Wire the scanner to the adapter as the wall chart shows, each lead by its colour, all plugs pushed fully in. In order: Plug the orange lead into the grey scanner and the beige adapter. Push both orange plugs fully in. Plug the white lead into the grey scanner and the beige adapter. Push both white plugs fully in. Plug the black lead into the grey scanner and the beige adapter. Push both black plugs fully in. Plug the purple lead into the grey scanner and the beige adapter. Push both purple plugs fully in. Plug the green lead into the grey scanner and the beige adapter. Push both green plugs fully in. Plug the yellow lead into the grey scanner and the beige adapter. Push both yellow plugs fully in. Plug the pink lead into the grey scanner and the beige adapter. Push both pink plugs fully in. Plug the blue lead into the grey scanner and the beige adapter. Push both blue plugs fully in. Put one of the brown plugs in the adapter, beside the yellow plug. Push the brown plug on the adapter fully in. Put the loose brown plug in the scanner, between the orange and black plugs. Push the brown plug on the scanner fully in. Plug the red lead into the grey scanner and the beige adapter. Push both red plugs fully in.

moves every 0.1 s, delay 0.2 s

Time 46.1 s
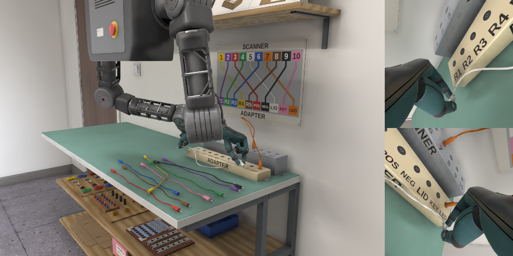C512 R546590546522590463588498547001t515536623i516559625m507544566r490542559e509542461 L492593612461586533438502422000t515463624i516440625m507457567r490458559e409538606

R507474514523501511500t500503499i500497499 L536472499488499483500e507499505
R506481513523501511500 L536475500488498483500
R507486513523501511500 L537480501487498482500
R506489512523502512500 L536486500486498481500
R506490512523502512500t501504499i501496499 L536489500486498480500i500505498m500499499
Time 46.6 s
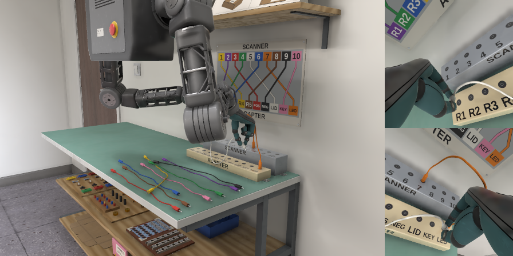C512 R549578554502600500590498544001t515536623i516559625m507544566r490542559e509540454 L511580611487598513441503420000t515463624i516440625m507457567r490458559e413537607

R506490513523501511500 L537490500486498480500t501494498i500507498r500500499
R506492513523501511500e501494486 L537491500486499480500t501493498i501508498m500499498r500499498
R506499511520502510500 L537492500486499480500t501491497m500500497
R506509508517502508500t500505499i500495498m500500499 L536493500486498480500t501490497i501509497r500499498e506501497
R503521506512501506500t500504500i500496499r500501499 L534497500487498481500t502489496i502511496m500500498e507502496
